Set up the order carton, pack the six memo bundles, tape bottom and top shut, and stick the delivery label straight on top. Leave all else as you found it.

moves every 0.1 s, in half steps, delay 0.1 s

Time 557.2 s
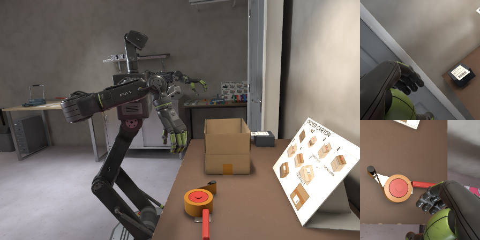C513 R491562434473594521576534445046t515516625i521577625m504578625r488578622l472580609e410523434 L536539643545588485416547527046t515484624i521423625m504422625r488422622l473420609e428509695

B498480442
B499483450
B499486459
B500490470
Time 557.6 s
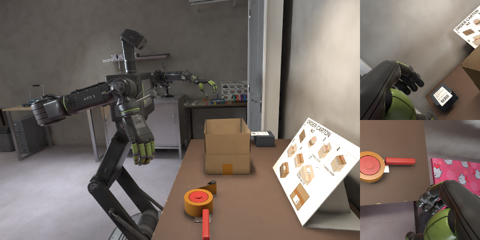C513 R464562414478594526564534432046t515516625i521577625m504578625r488578622l472580609e388523431 L549539611541588477423547543046t515484624i521423625m504422625r488422622l473420609e451509684

B500493480
B500497491
hold
hold
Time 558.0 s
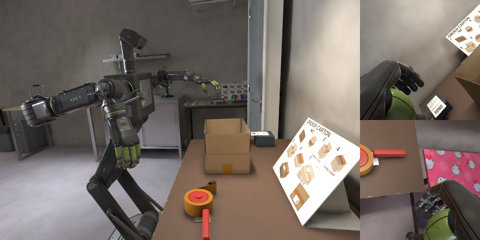C513 R457562410479594527561534428046t515516625i521577625m504578625r488578622l472580609e379523431 L552539602540588475425547547046t515484624i521423625m504422625r488422622l473420609e460509679

hold
hold
hold
Rt502501500i500502500
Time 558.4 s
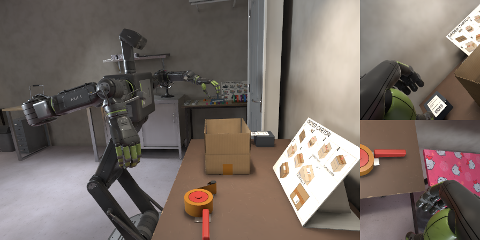C513 R457561411479594527561534428046t515516625i521577625m504578625r488578622l472580609e379523431 L552539603540588475425547547046t515484624i521423625m504422625r488422622l473420609e459509679

Rt524513499i501512500m500509502r499502500
Rt547535489i503539492m500528502r499517501l498506499
Rt551556472i505552482m500552494r497538496l494518495
Rt528567457i505551473m500562479r496555483l491531486
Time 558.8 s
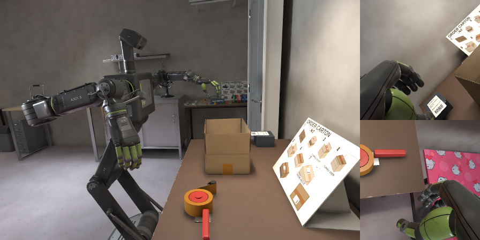C513 R457561411479594527561534428048t550535621i522601623m504595628r487587623l471583609e379523431 L552539603540588475425547547046t515484624i521423625m504422625r488422622l473420609e459509679

Rt496560457i503528481m500547476r496544481l491531482
Rt489535473i501510491m500524482l494524482
Rt486516489i501506494r499510491
Rt492504499m500503496r499507492l498506494
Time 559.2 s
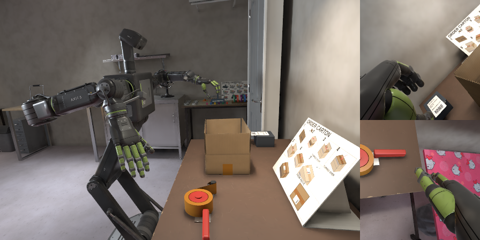C513 R457561411479594527561534428030t564600575i526639601m504650606r483637605l462616592e379523431 L552539603540588475425547547046t515484624i521423625m504422625r488422622l473420609e459509679

R509494505500494498500r500506494l499503497 L502502498t500495500i500504500m500505500r500505500l500506500
R532482519501480496500i500501499 L507508493504504503500
R551472527501468492500 L512514488505510505500i500504500m500505500r500505500
R558468530501464492500 L516516484503510505500t500496500i500504500m500505500r500505500l500505500
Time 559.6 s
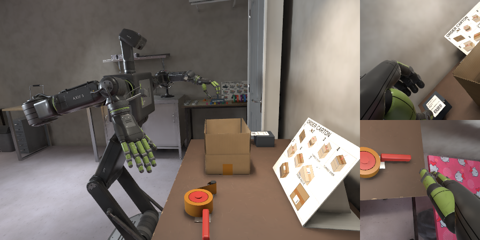C513 R460560412479594526566533433030t556604574i527644597m504653602r482645597l460623585e381523429 L552540602539589475426546548040t515480624i521425625m504426625r488426622l473425609e461510679

R560468531501464492500 L514516484503510505500t500497500i500504500m500505500r500505500l500505500
R558470532501464490500 L512514484505510505500t500497500i500504500m500505500r500505500l500505500
R556474532501464490500 L512514484505510505500t500496500i500504500m500505500r500505500l500505500
R554480532501464490500 L512514484505508505500t500496500i500504500m500505500r500505500l500505500
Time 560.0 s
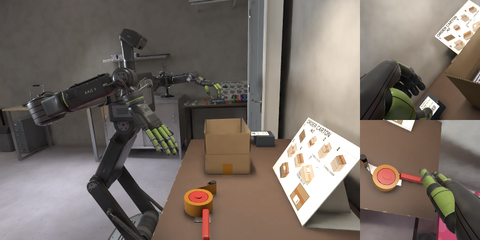C513 R473553419478595520584529454030t556604574i527644597m504653602r483645598l460623585e390521424 L555544598534591476428541556031t515477624i521430625m504432625r488432622l473430609e468517677

R556486530501462490500 L512514484505508505500t500496500i500504500m500505500r500505500l500505500
R554492530501464490500 L510512483504510503500t500496500i500504500m500505500r500505500l500505500
R554498532501464490500 L510514485504510503500t500496500i500504500m500505500r500505500l500505500
R554506532501464492500 L510514485505510505500t500496500i500504500m500505500r500505500l500505500
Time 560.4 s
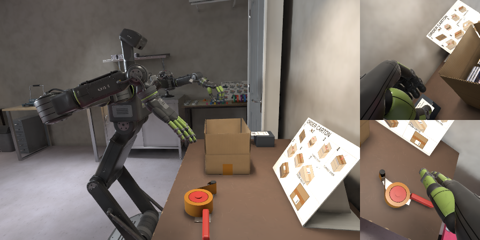C513 R487550426481597515596522483030t556604574i527644597m504653602r483645598l460623585e399519419 L558548594528593477432537563020t515472624i521435625m504438625r488438622l473437609e475524675

R554510532501464492500 L510514483505510505500t500496500i500504500m500505500r500505500l500505500
R554516532501464490500 L510514483503510505500t500496500i500504500m500505500r500505500l500505500
R552518531501464490500 L512514486503508505500t500496500i500504500m500506500r500505500l500505500
R552518531501464490500 L510512485505508505500t500495500i500504500m500506500r500505500l500505500
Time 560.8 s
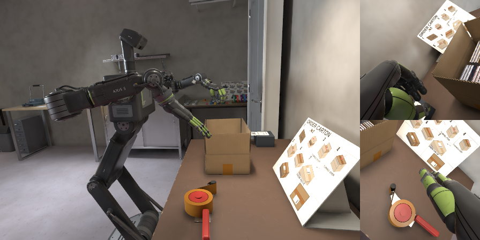C513 R498553432483598510598517508030t556604574i527644597m504653602r483645598l460623585e409517416 L560551591524595478435532569011t515468624i521439625m504444626r488444622l473443609e482530671

R554520532501464490500 L508514483506510503500t500495500i500504500l500503500
R552520531501464490500 L510514483506510503500t500495500i500504500
R552520531501464490500 L510514485503510505500t500495500i500505500
R552518531501464490500 L508512485503510505500t500495500i500505500
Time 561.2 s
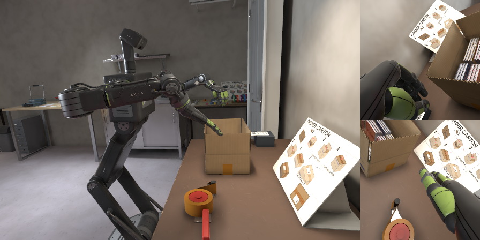C513 R512558440487599507592509538030t556604574i527644597m504653602r483645598l460623585e421515414 L563555587518596481440527575000t515462624i521445625m504450626r488449622l473447609e488534667

R552518531501464490500e561492500 L510512483505508505500t500498499i500502499m500501499
R552518531501464490500e562492503 L510514483505508505500t501485494i499508497m501504498
R552520529501464490500e566496507 L510514485504510503500t504470485i499515492m501508495
R552520529501464490500e567504509 L510514485504510503500t505463478i498520490m501510494
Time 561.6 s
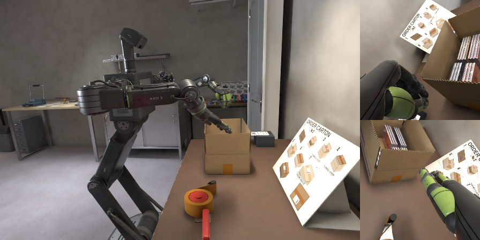C513 R523562445492600505580503560030t556604574i527644597m504653602r483645598l460623585e435514414 L565558583514598483443522579000t515458624i521448625m504450625r488449622l473447609e493536662

R552518531501464490500e573502514 L508512483505510505500t504472485i498516492m500507496
R550518531501464490500e572506516 L508512483505510505500t502485492i496510496m500504498
R552518529501464490500 L510512483506510503500t501496498i499506498m501502500
R552520529501464490500 L510516485505508505500t501504501i501503500m501499501
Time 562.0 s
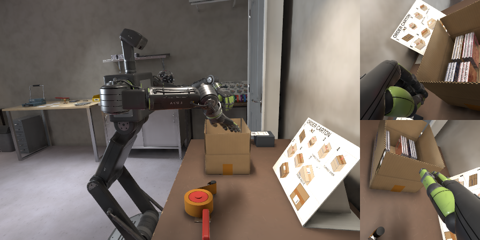C513 R536567453498600505558497581030t556604574i527644597m504653602r483645598l460623585e450514416 L568562579509599486450517585000t514449621i521446626m503452624r488449622l473447609e499539657

R545516526501468490500 L508512487504508503500t500508501i500501500
R522506515
R501500504498496498500 L498498500500500500500m499498501
R494496501
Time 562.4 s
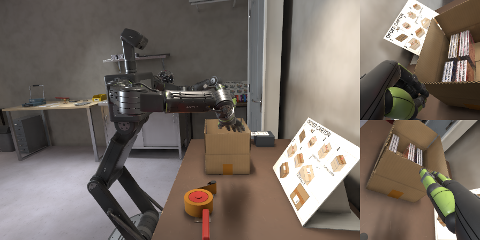C513 R545570457502600506542494590030t556604574i527644597m504653602r483645598l460623585e463517421 L570564577507599488454514588000t515453621i522446626m504453624r488449622l473447609e502540653

hold
Lt499504501
hold
R498498500 L500500498
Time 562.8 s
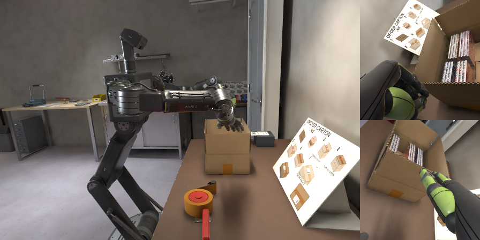C513 R544570457502600505542494591030t556604574i527644597m504653602r483645598l460623585e462517421 L569564577507599488453514587000t515455621i522446626m503451625r488449622l473447609e502540653

hold
Lt499501501
Lt500497499i500503499m501501499
Lt501481492i499511495m501506497
R498500502 L498500500t503473486i499516493m501508496
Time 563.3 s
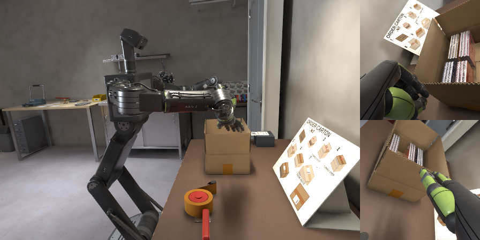C513 R544570457502600505542494591030t556604574i527644597m504653602r483645598l460623585e462517421 L570564577507599488453514587000t514457621i522447626m503450625r488449622l473447609e502540653

R497520506 L499522496t501482492i499510496m501506497
R498548514 L497550492t500494498i497503499m501504498
R500560518 L495562489t498512506i498493503m501499501
R501560522e515520508 L496558485t498515506i499493502m500498501
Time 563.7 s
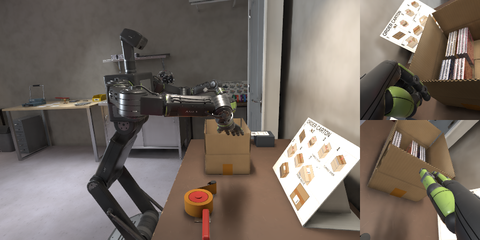C513 R544577458502600505542495591030t556604574i527644597m504653602r483645598l460623585e463519421 L570572575507599488453514587000t515443616i523453624m504453624r488449622l473447609e502542652

R503544537e519512511 L496538473i500495502m500498501
R503528553502500498500e519510511 L492516456t498514505
R504518561506500497500 L490504444t497514505
R504518561511500495500 L490506440i501496502
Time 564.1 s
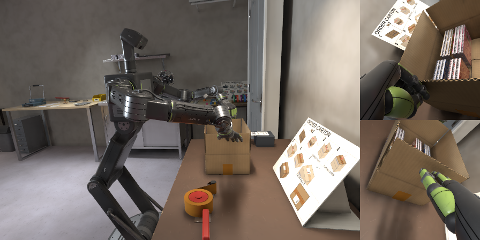C513 R545585466502600506542494590030t556604574i527644597m504653602r483645598l460623585e466522423 L569579569507599488453514587000t514444617i523451625m504453624r488449622l473447609e502546649

R506520561513500494500m501500500 L490512440t497514504i502495502
R506530559515500492500 L489520446t496514504
R508536560517500490500m501503497 L490526456
R506538559517500490500m501504496 L491532464t496513504i503492503m499497502
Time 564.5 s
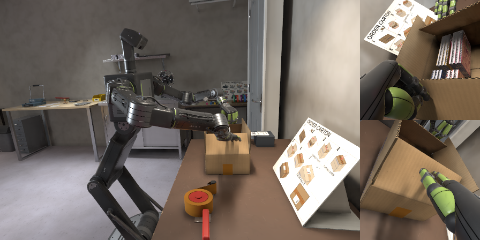C513 R547592480508598517542481589028t556604574i527644597m503650605r483645598l460623585e468528425 L567582556507599488453514587000t514446616i523454624m504454624r488449622l473447609e506550642

R504540559517498492500m502503497e515544520 L493534475t495513503m499496502
R504542557517494492500m502501499e519544525 L494534483
R508540558515486494500e525552536 L495534491i503492502
R510536558513478494500m502500501e536554547 L496532497
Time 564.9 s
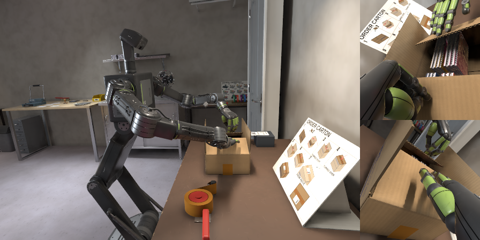C513 R549600492513594531539466586031t556604574i526644597m504655600r483645598l460623585e470538429 L567589551507599488453514587000t514448615i523453625m504455623r488449622l473447609e507553638

R510534562513472496500 L496530501
R510530562511468495500m502498502 L497528504
R505522565508466497500m499499501r500501499 L497522506t495511505
R499514566508468499500m499499501 L497512506
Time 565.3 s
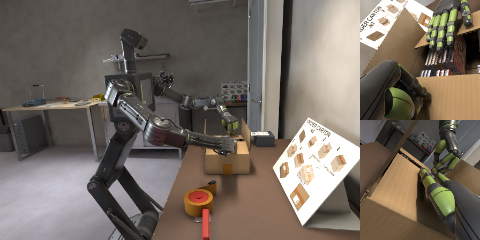C513 R552607506509590543518456588030t556604574i527644596m506654602r482646597l460623584e478549440 L567595551507599487454514587000t514448615i524451625m504455623r488449622l473447609e506556637

R491510567504472501500t499500500r500499500
R487506567502478498500t499500501r500500499 L499504506t495511506m499495503
R486508557500486498500t499500501r500499500 Li502494502
R486516544498492500500t501499501r500500501 L497504504t495512506
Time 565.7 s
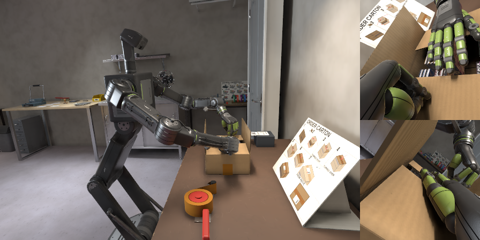C513 R550609520500588548501452588029t555604574i527644597m505654602r482646596l460623585e486553453 L567595551507599487454515587000t514448616i525451625m503455624r488449622l473447609e505556637

R488522527498496500500 Lt495512505
R492526513
R495518503t499500501r500500499
R496512501t499501500r500499500
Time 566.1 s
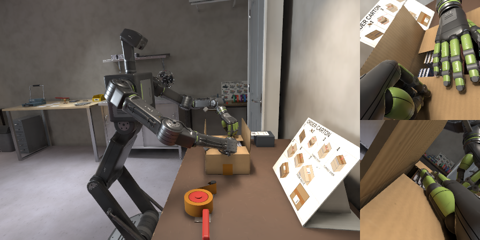C513 R548613525499588547498453588030t555604575i527644596m505654602r482646597l460623585e487556458 L566596551507599487454514587000t514448617i526447627m503454624r488449622l473447609e505556637

Ri500499501
Rt501500500m499499500
hold
Rt502499500m499499500r499501498 L500494502i499501499
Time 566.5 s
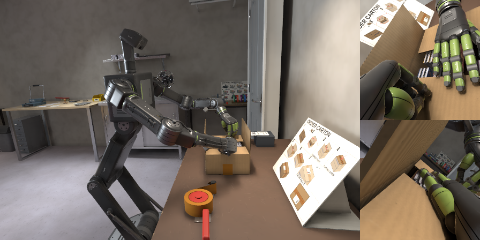C513 R548613525500589546498454589030t556604575i527643597m505653602r483644599l460623585e487556458 L566596551507599488454514587000t514450618i527445627m503454625r488449622l473447609e505556637

Rt502499500m500500501 L500464502i498502499
Rt501500500m500500501r499501497 L500426500
Rt500501500r499501497 L502408498
Rr499501497 L504410499500498500500m500497501e524458499
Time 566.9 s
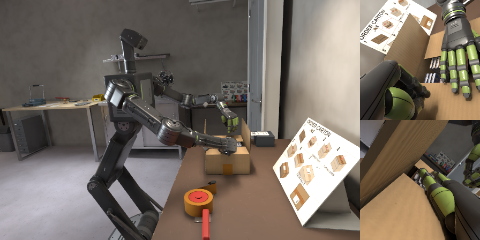C513 R549613525500589546498454589031t557603575i527643597m504654602r483644598l460623585e487556457 L567586551507599488453514587000t514451618i524448626m503454625r488449622l473447609e507554638

Rt500500499r499502496 L513420496500494502500
Rt499500500r499502495 L525432493502492502500
Rr499503494 L540446487502488502500i500498500
Rt499501500r499504492 L553458485504482503500
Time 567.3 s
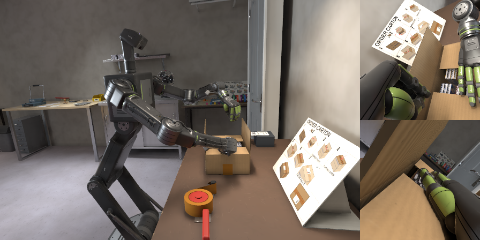C513 R549613525500589546498454589030t556604574i527644596m504654601r482646596l460623585e487556458 L571570550506599489449513585000t514452618i524448626m504454625r488449622l473447609e512546636

Rt501500500r500500501 L565472481504478503500
Rt499501500i499499501r500499502 L578482476504474503500
Rt499500500m501498502r501498504 L584492475506472503500
Rt499500500r501497503 L586496476506470503500t495508502
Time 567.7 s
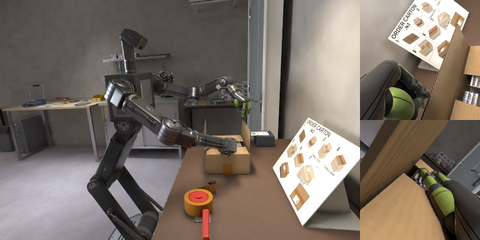C513 R548613525500589546498454589030t556604574i527644596m504654601r482647595l460623585e487556457 L587565546505600492435509575000t514452618i524448626m504454625r488449622l473447609e519540624

Rt497501500 L557498484502480500500i501498500
Rt499500500 L521498495500492498500
Rt499500500i500499502r500501500
Rt503499500m500498503 Li501497501
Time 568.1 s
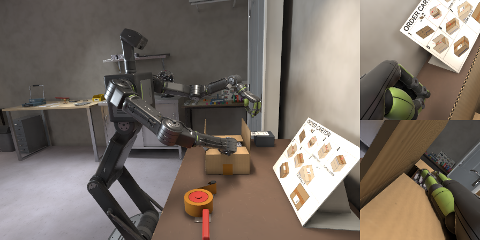C513 R549613525500589546498454589029t554605574i527644596m505654601r483645596l460623585e487556457 L597564543505600495426507567000t514453618i525448626m504454624r488449622l473447609e523536613

Rt499500500r500499501
Rt499500500i499500500m500497503
Rt500500501i500499501m500498502r500499501 L498510500i500499500
Rt500500501 L496540501i499501500
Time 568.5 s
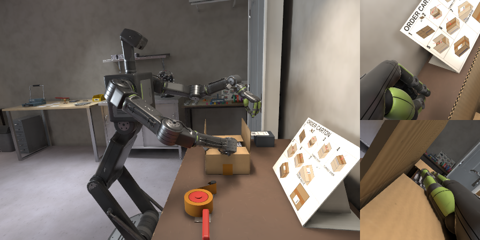C513 R549613525500589546498454589029t554604574i527644597m504654602r483645597l460623585e487556457 L597564543505600495426507567000t515453618i525445627m504454624r488449622l473447609e523536613

Ri500499500m500498502 L492560501i498501499
Rt501500500 L484558502i498502499
Rt502499500i500499501 L473540504
Ri500498502 L456516508
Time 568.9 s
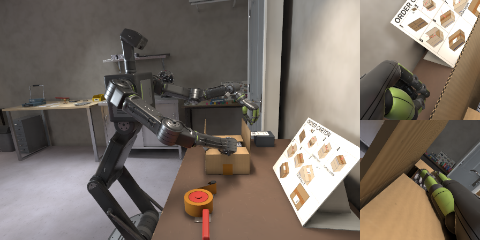C513 R549613525500589546498454589030t555604575i527644596m504654601r483645597l460623585e487556457 L595576543505600495426507567000t515454618i523447626m504453625r488449622l473447609e521542614

Rt502500499i500498503m501498503 L446502509t494514504i500501500m499496502e486510541
Rt501500499i500498502 L442504508i500502500
R495504495t500501499 L445510506
R493494481t499500500i500499501 L453514508i499502500m500499500
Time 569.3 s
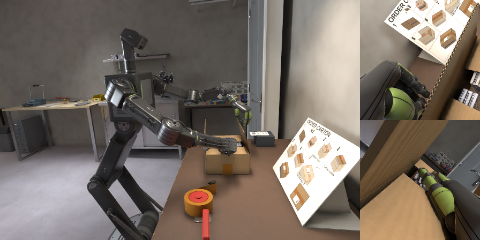C513 R548613525500589546498454589030t558603574i527643597m505653602r483645597l460623585e487556457 L584578544506600495426508567000t510460620i523447626m503450626r488449622l473447609e518545623

R491478460i500499502m500499501 L463516507t500506502
R488456438t499500500m500499501 L471514504t502505502m501500499
R484442425500504500500i500499501 L477512503t503504501i499503499m501501499
R478430426498508500500i500501499m500500499 L482512501t505488495i498512495m501506497
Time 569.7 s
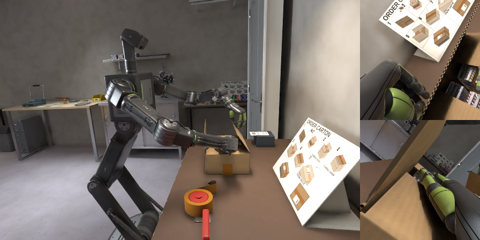C513 R547607515499589546499454589029t556604574i527642599m505652603r483645597l460623585e485554451 L577581546506600495426508567000t508461621i522449626m503449626r488449622l473447609e515548627

R475426432496512501500m500501499e460454428 L484512502t508474487i497520490m501511494
R472424438494514501500i500501498e455448431 L484512500t509470484i497522489m502515493r500504500l500504500
R471426444494514501500e450450439 L486514502t506478489i497517491m502512494
R471426448494516501500 L486516502t505485493i499513493m503511495
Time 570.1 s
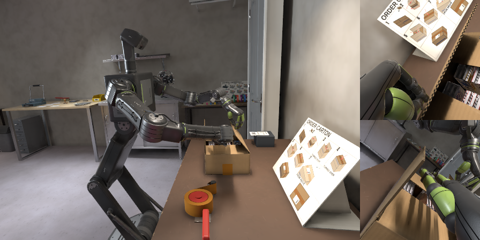C513 R542592501503590543507457590029t556604574i527643598m505653602r483645597l460623585e475544435 L575582546506600494426508567000t511454619i520455624m502450626r487450622l472449609e514549629

R471438464496520501500 L486516502t505487495i499512494
R468452496500526498500 L487518504t505492498i499508496m499510495
R466466526504530499500 L489520505t505496500i500506498m503508497
R466476542506534499500 L489520505t504502501i501502499m503506497
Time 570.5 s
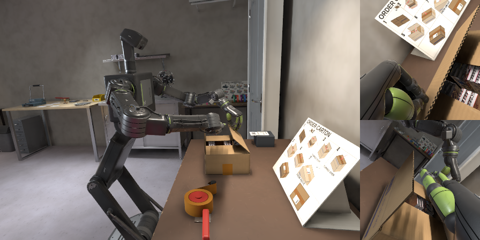C513 R535580495511591540523459588029t556604574i527643597m505653602r483645597l460623585e462535424 L573584546506600494426508567000t510455620i519456623m502450627r488453622l473451609e513550630

R467482548506536497500 L491520505t504508503i503499501m501504498
R469484550507534493500 L490518503m500504498
R474486545506528489500e488466488 L490516501502500500500t502507502
R481494534504518486500 L492514499
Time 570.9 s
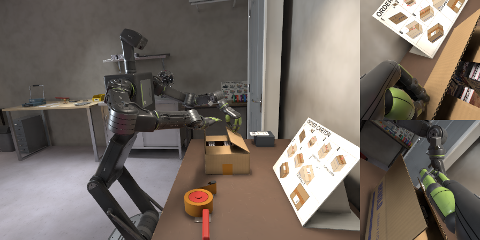C513 R529577505524589539543454577029t556604574i527643597m505653602r483645597l460623585e454531419 L572587547506600494426508567000t511458621i522455624m504451627r488453622l473451609e512552630

R483494532506508485500e512470500 L494512499i501495502m500499499r500496500l500496500
R485496532506504483500 L496512499
R490504525501510480500e531458506 L496512501m500499499r500497500
R490514527497516475500e533482511 L496512501
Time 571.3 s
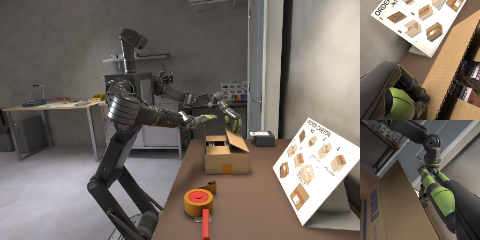C513 R527576512538583541542445572029t556604574i527643597m505653602r483645597l460623585e456523419 L571588546506600495426508567000t511460621i522454624m503450626r488449622l473448609e511552630

R488520531496520469500e534508515 L496514501t503496499i500503499m501503498
R485516536497516465500e534532519 L496514499t503494499i499505498
R486512541499514464500e535548523 L496514499t503493498i498506497
R486512541501514464500 L496514501t503493498m500503498
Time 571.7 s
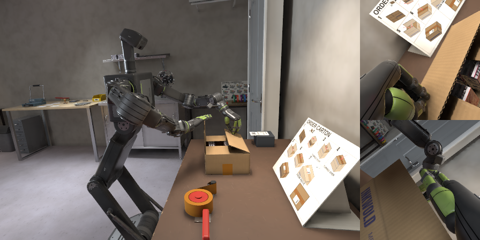C513 R525579519560572533538437568029t556604574i527643597m505653602r483645597l460623585e463524422 L571589546506600495426508567000t513458621i523452625m504450625r488449622l473447609e511553630

R491518535500514468500 L495516503t503492497i498506497m500504497
R506532527499510476500 L493522505t503491497
R514534518500506484500 L495524505t504490497i498508497
R509518507 Lt504490497m501505498
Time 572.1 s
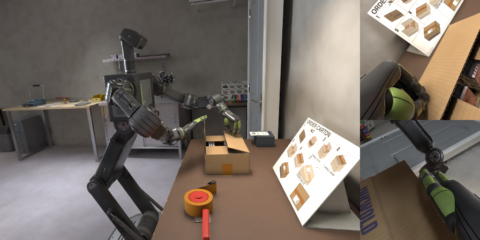C513 R526584525577558527529430565029t556604574i527643597m505653602r483645597l460623585e470537428 L570592546506600494426508567000t513456620i521452625m504450625r488449622l473447609e510554631

Lt504489496i499509496m501505497
Lt504491496i500508496
Lt503499500i500503499m500502499
R498498502 Lt502507502i500499500m500501500
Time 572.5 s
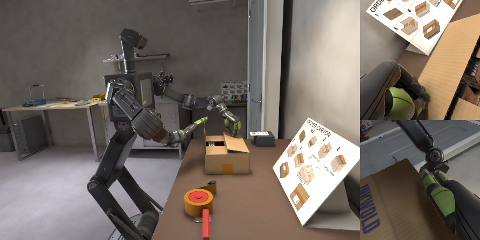C513 R527586525578556527529429565029t556604574i527643597m505653602r483645597l460623585e471540430 L570593546506600495426508567000t513456621i522452625m504450625r488449622l473447609e510554631

Lt502507502
R495498503 Lt502500500i500501499m500502499
Lt504484493i499511495m501507496
Lt505480491i498512494m501507496
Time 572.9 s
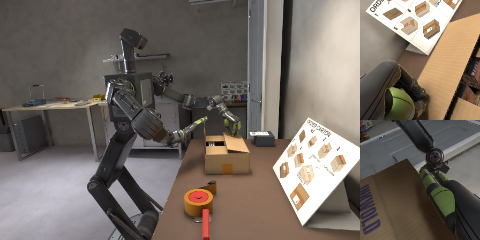C513 R526586526578556527529429565029t556604574i527643597m505653602r483645597l460623585e471540430 L570593546506600495426508567000t512458621i522453624m504450625r488449622l473447609e510554631

Lt505480491m501507496
Lt506480491m501508496
R500500500 Li498509495
R513510496500500502500 Lt507479489i499510494
R528524490501498504500 Lt507479489m500509495
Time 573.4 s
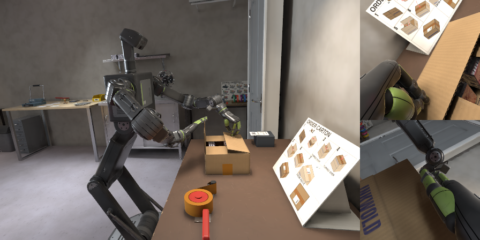C513 R526586526578556527529429565029t556604574i527643597m505653602r483645597l460623585e471540430 L570593547506600495426508567000t511455620i520457623m505450625r488449622l473447609e510554631

R540526489503498508500 Lt507478488i499512493m499510494
R545524494504502513500 Li499512493m499511494
R547524496503504519500i500499502e526492516 Lt507480489i500511494m500510495
R545528498503506525500i500496505 Lt506488494i501506497m502507497
